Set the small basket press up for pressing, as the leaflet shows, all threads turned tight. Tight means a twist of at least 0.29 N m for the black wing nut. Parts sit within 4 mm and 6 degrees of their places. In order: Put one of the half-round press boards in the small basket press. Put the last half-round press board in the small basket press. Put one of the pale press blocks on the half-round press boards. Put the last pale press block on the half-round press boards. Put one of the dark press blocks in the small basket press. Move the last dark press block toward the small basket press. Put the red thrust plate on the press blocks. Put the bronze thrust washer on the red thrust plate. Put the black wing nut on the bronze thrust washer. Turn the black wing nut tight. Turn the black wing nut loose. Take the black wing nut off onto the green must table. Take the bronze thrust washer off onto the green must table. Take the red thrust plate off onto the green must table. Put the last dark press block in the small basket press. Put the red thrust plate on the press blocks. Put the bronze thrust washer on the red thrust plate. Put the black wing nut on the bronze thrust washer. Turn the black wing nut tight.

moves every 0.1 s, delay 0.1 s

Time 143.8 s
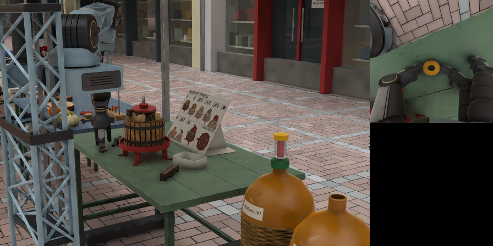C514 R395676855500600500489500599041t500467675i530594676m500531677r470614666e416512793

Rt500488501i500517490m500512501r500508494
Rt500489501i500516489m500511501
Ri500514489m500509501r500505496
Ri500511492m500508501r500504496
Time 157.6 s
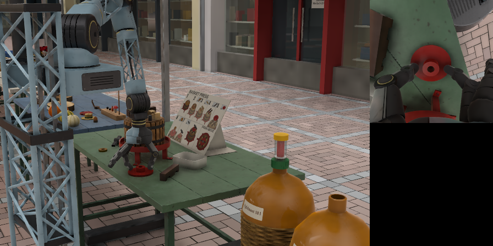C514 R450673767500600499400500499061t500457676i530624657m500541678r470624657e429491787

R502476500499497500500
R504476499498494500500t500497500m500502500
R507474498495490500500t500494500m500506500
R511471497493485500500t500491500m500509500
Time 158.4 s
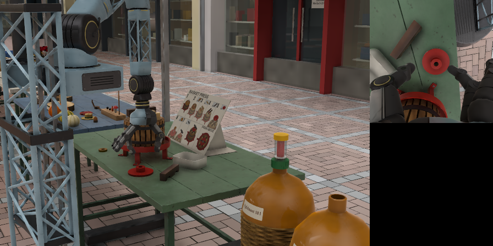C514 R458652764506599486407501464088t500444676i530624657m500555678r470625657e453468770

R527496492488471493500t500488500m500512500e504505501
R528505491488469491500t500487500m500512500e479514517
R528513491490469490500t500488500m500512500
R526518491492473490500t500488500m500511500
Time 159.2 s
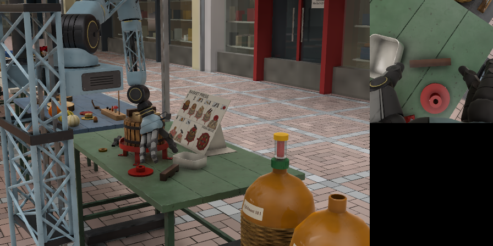C514 R479659758543588479457499410145t500416676i530624657m500584678r470625657e435485784

R503504498500497498500
R501501499500499499500t500497500
hold
hold
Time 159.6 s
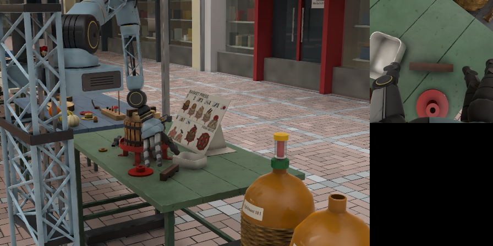C514 R481660757546587481462500407152t500410677i530624657m500591678r470625657e435487784

R501509498
R502518497t500502500m500498500
R502524497t500505500m500495500
R501524498t500506502i500498502m500490503r500498502
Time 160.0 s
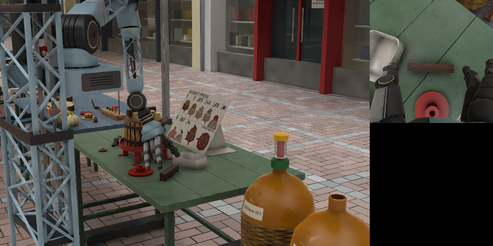C514 R481665757546587481462500408152t500409677i530624657m500589678r470625657e437494786

R500522499500500500500t500499499i500501500m500500499r500501500
R500517500t500500499m500501500
R500510499t500508502i500497503m500486503r500497503
Rt500500499i500499500m500500499r500499500
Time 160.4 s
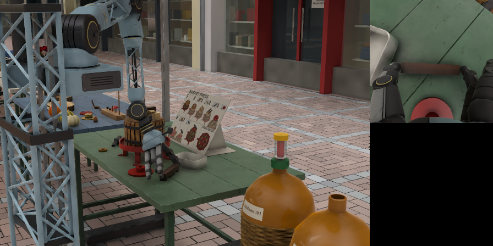C514 R481674756546586480462500408150t500412676i530624658m500585679r470624657e439501788

Rt500503501i500501499m500496501r500500499
Rt500502500m500499500r500502498
Rt500514504i500501499m500480504r500501499
Rt500524505i500496503m500463504r500498502
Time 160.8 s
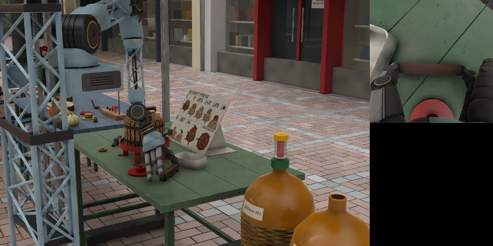C514 R482674756546587481462500408142t500415677i530622660m500581680r470620661e440501787

Rt500527505i500493506m500457503r500494505
Rt500527504i500493506m500457502r500493505
Ri500495504r500493505
Ri500495503m500456502r500495504
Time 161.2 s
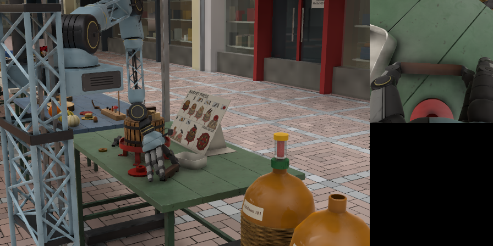C514 R482674756546587481462500408138t500418678i530613667m500579680r470613667e440501787

Rt500525504i500497502r500494504
Ri500497502r500496503
R500498500i500495503r500499501
R500488501i500497502
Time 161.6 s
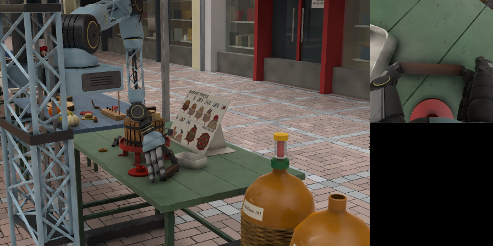C514 R482674756546587481462500408138t500418677i530608670m500579680r470605672e439501787

R499475502500501500500
R498459507500502500500i500498501
R496449513500503500500i500499500m500458502e476449489
R493448518500504500500e494445481
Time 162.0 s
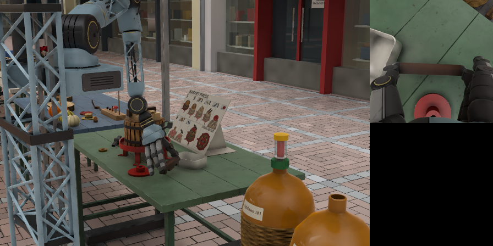C514 R481664757546587480461500408137t500417677i530605672m500577680r470608670e436491786

R493451521500505500500i500497501m500459502e510448475
R493453524499507500500i500495502e516452472
R490452528499508500500i500494503e518456470
R488452533499510500500i500494503
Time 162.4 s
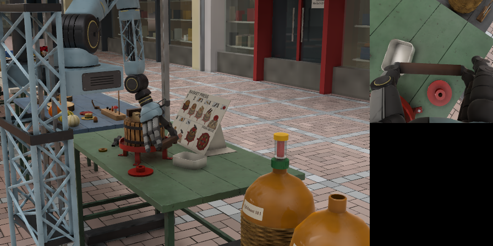C514 R477640768544587477453500412137t500417677i530600674m500578680r470608670e438463772

R487453538500512500500
R484455543500514500500
R481459548499515500500
R479467552499516500500e496498500
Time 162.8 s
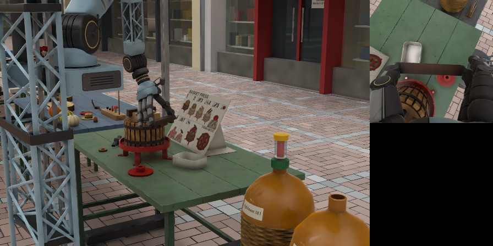C514 R471619785539587469437500422137t500418677i530596676m500578680r470608670e443453763

R476478556500517500500e491510510
R473490556500517500500
R475503550500516500500
R480512541500513500500
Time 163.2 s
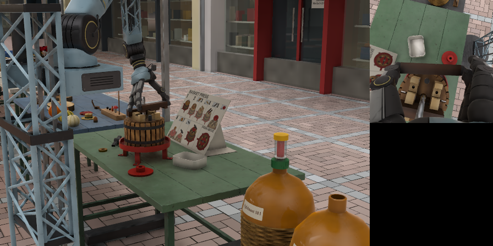C514 R461611805531587461422500437137t500418677i530596676m500578680r470608670e440457767

R485514529500509500500
R490511517500505499500
R496506506
R499502501501501500500
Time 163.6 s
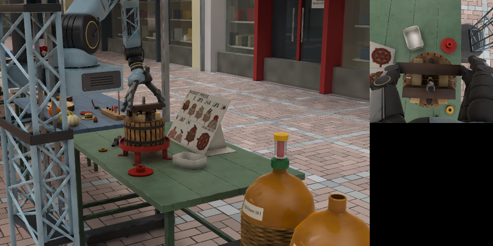C514 R454616819525586456414500450137t500418677i530596676m500578680r470608670e439469775

hold
hold
R500504499
R501508498
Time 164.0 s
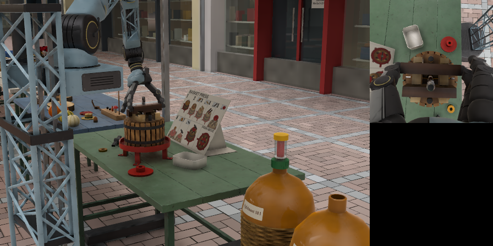C514 R454617819525587457413500450137t500418677i530596676m500578680r470608670e439469775

R501510498
R500509499
R499510500
R500510500
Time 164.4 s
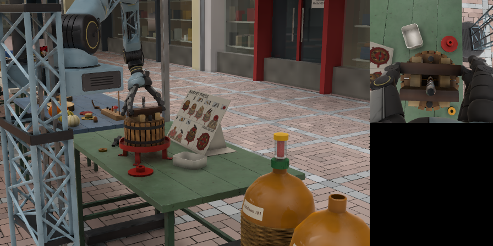C514 R454621818525586456413500450137t500418677i530596676m500578680r470608670e439472777

hold
R500501500500500500500
hold
hold
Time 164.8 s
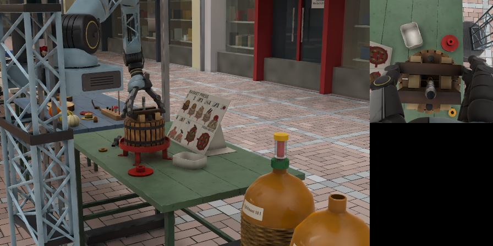C514 R454623818525586456413499450137t500418677i530596676m500578680r470608670e439473777

Rt500513503m500478504
Rt500499500m500500501
Rm500501500
hold
Rt500500501m500499500
Rt500500501m500500501
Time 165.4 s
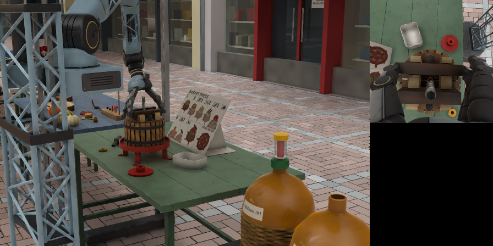C514 R454623818525586456413500450143t500415677i530596676m500581679r470608670e439473777

Rt500496501i500502499m500505501r500501499
Rt500493499i500515492m500508499r500508494
Rt500493499i500520488r500512491
Rt500497499i500520487m500504499r500511491
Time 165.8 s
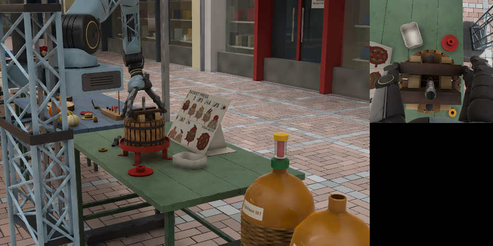C514 R454623818525586456413500450152t500408677i530608670m500588679r470615665e439473778

Ri500514490m500502499r500509493
Ri500510492r500506495
hold
Rm500501500r500502498
Ri500503497
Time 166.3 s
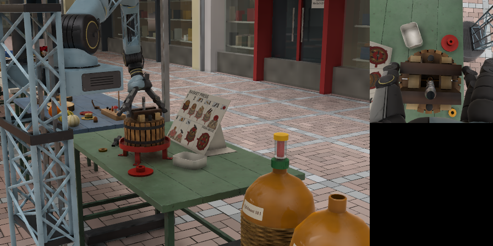C514 R454623818525586456413500450152t500408676i530622659m500590678r470624658e439473777

R500495500
R500486500i500504496r500503497
R500480497
R500480492501501501500
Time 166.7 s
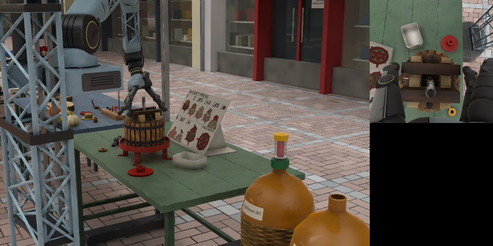C514 R454619818525586457413500450152t500408676i530622660m500591678r470622659e439469776

R500480482504502502500t500503500i500503497m500496500r500503497
R499478468508503504500t500506500m500493500
R498481455511504506500t500509499m500491499
R498490446513504508500t500510499m500490499r500503497
